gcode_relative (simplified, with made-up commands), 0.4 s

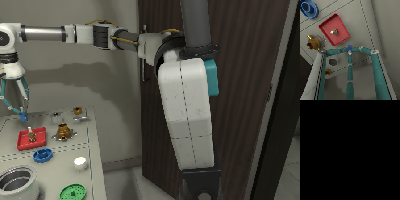R 685 -260 94, 1 0 -100, 84 -54 1, 11, tips 0 -14 199, 11 6 199, -8 5 199. Base. Camera 88 512 548, 10 -89 -44, -99 -12 0

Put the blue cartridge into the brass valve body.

G91 G1 X-86.9 Y6.6 Z10.4 A0.0 B-0.1 C27.5 S0.0
M100 (thumb) 0.0 2.7 -0.6
M100 (index) -3.0 -2.2 -1.0
M100 (middle) 3.0 -2.2 -1.0
